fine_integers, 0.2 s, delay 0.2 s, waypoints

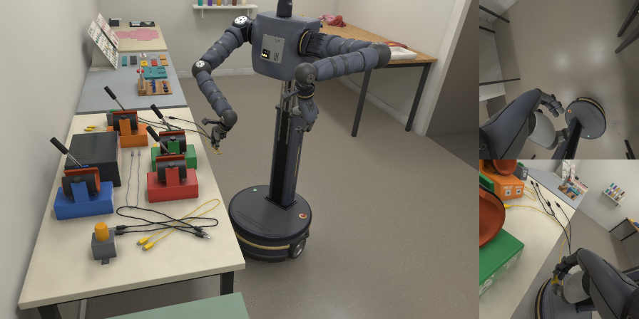R 431 -61 860, 9 -6 -99, -51 -86 1, 11, tips 12 35 123, 23 61 126, 7 60 125, -10 43 56, -22 42 51. L 441 371 1131, -23 -63 -74, 14 -77 62, 30, tips 15 -24 124, 23 -69 125, 6 -69 125, -10 -40 66, -21 -39 60. Base. Camera 1502 1018 1711, -65 -56 -52, -67 74 4
43083,-6105,86034,29939,-8235,1550,1056,1208,3516,12350,2343,6145,12585,722,6001,12487,-1000,4290,5576,-2200,4181,5069,44113,37139,113090,24330,694,-3490,2965,1474,-2423,12427,2335,-6878,12493,598,-6899,12530,-995,-4023,6641,-2148,-3924,5988,0,0,0

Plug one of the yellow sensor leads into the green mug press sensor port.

44306,-11934,84509,30652,-5534,1581,0,1755,5423,11644,2148,4919,12172,627,5149,12076,-1012,4315,5568,-2142,4134,5093,44085,37034,113120,24340,697,-3491,2860,1462,-2447,12453,2335,-6897,12497,596,-6917,12536,-996,-4022,6650,-2104,-3958,5903,-35,0,-10
